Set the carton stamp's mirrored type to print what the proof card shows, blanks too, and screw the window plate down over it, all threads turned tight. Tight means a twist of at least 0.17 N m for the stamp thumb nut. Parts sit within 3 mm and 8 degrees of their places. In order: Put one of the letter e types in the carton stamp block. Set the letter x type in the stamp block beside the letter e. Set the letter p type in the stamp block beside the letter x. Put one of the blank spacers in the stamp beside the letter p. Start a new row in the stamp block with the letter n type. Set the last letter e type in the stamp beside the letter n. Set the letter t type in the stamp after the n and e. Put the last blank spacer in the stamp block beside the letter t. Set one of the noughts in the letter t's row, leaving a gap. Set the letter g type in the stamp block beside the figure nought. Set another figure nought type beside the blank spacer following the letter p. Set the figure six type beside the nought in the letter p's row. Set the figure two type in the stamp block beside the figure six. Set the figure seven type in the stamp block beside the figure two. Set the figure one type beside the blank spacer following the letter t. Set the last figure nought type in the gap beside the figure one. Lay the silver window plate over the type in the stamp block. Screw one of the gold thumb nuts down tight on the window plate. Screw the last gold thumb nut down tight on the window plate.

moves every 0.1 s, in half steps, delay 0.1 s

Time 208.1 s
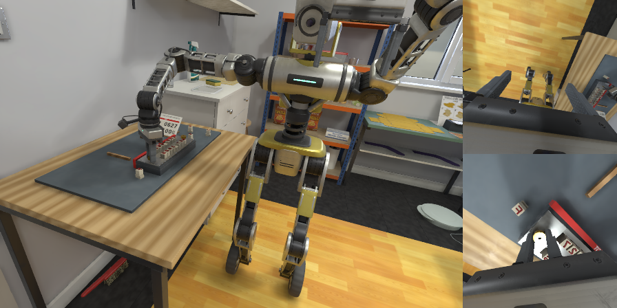C525 R433612448500600499440501580023e442530515 L555513373500600500405500531110e614475411

R497504502500608500500
R497504502500608500500
R497504502503608501500
R497504502502608499500
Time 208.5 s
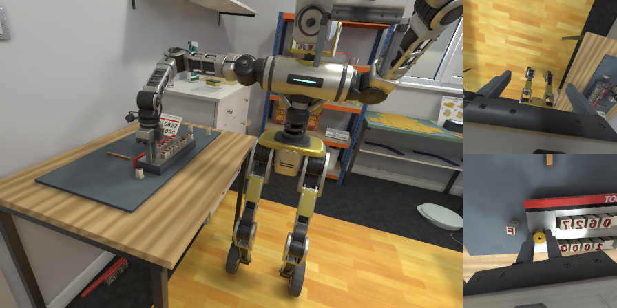C525 R433612448500600499526501597023e443530515 L555513373500600500405500531110e614475411

R497504502500608500500
R498502504501604502500
R498502504503586501500
R498502504502558499510
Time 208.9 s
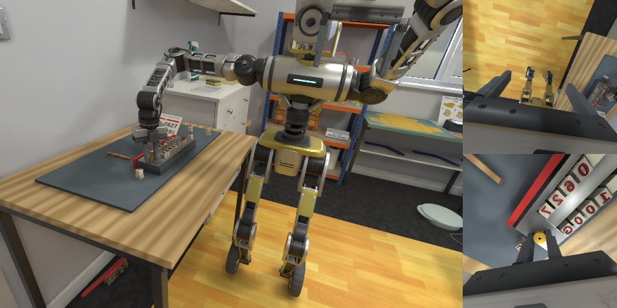C525 R433612448500600499582500557023e442530515 L555513373500600500405500531110e614475411

R498502504500512500507
R499502503500466500500
R500500500500430500500
R499500498500406500500
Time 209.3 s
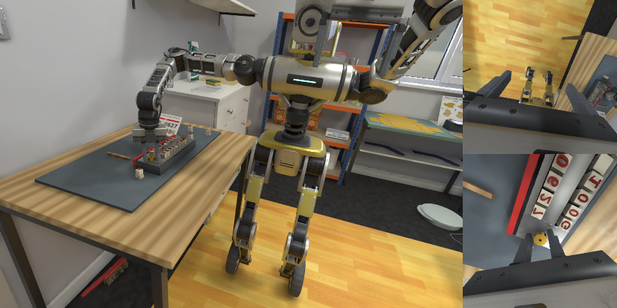C525 R433612449500600500592500539030e442530515 L555513373500600500405500531110e614475411

R500500500500396500500
R500500500500396500500
R500500500500396500500
R500500500500394500500
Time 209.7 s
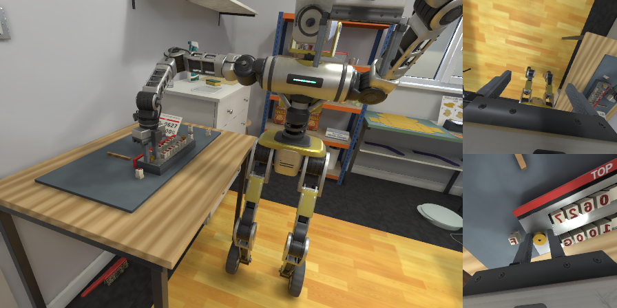C525 R433612448500600500541500591030e442530515 L555513373500600500405500531110e614475411

R500500500500394500500
R500500500500396500500
R500500500500396500500
R500500500500396500500
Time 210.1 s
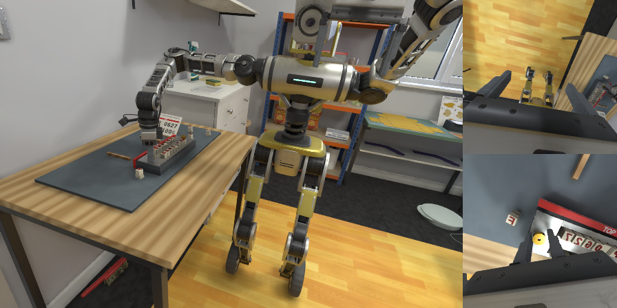C525 R433612448500600500464500593030e442530514 L555513373500600500405500531110e614475411

R500500500500396500500
R500500500498394501500
R500500500498394501500
R500500500500396500500
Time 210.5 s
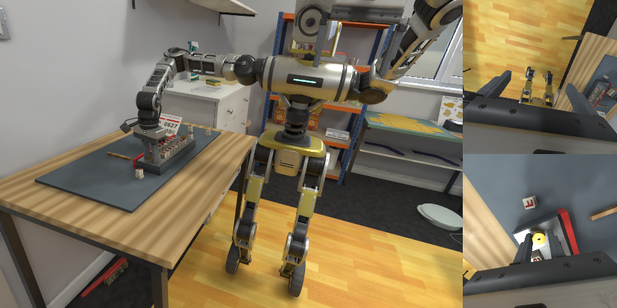C525 R433612448500600500413500549030e442530514 L555513373500600500405500531110e614475411

R500500500500396500500
R500500500500396500500
R500500500500394500500
R500500500500394500500
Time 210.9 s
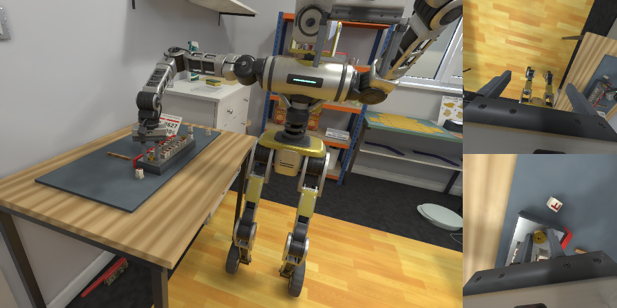C525 R433612449500600500404500471030e442529515 L555513373500600500405500531110e614475411

R500500500500396500500
R500500500500400500500
R500500500500418500500
R500500500500444500490
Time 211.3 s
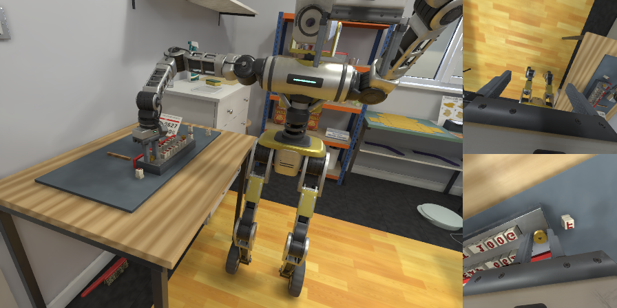C525 R433612449500600500461500408030e442529515 L555513373500600500405500531110e614475411

R500500500500490500500
R501500502502534499500
R501500502502572499500
R501500502500596500500
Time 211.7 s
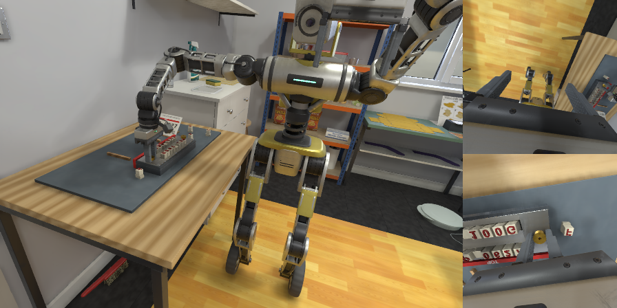C525 R433612448500600500477500403024e442530514 L555513373500600500405500531110e614475411

R501500502500604500500
R500500500500604500500
R500500500500604500500
R500500500500604500500
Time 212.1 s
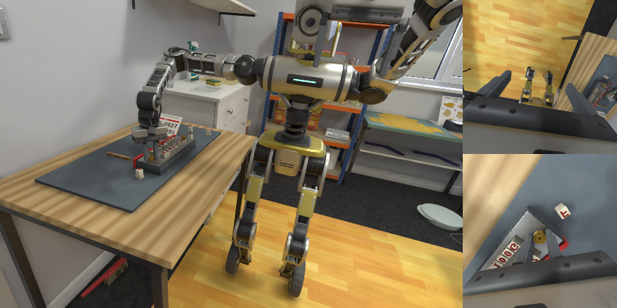C525 R433612448500600500420500441024e442529514 L555513373500600500405500531110e614475411

R500500500500606500500
R498500501500606500500e501508502 Le499500498
R498500501500604500500
R497500499500614500500
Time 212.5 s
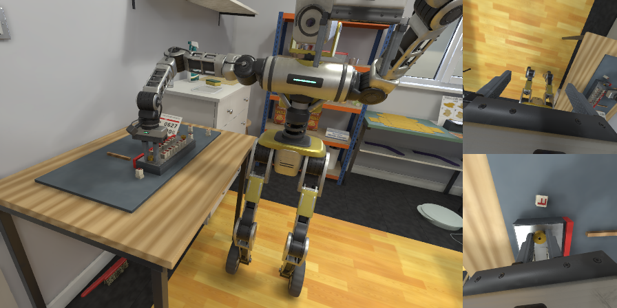C525 R433612448500600500402500522024e443530515 L555513373500600500405500531110e614475410

R497500499500610500500
R497500499500606500500
R497500499500604500500
R497500502500604500500
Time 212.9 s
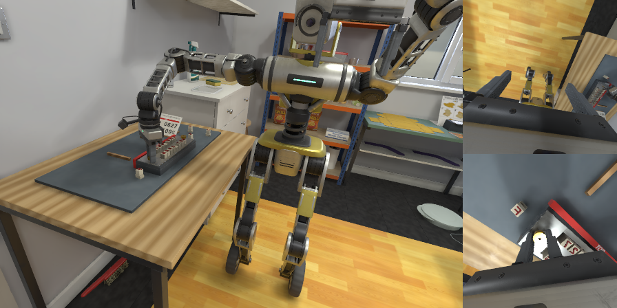C525 R433612448500600500442500582024e443530515 L555513373500600500405500531110e614475410

R497500502500606500500
R497500502501606502500
R497500502503606501500
R497500502502604499500
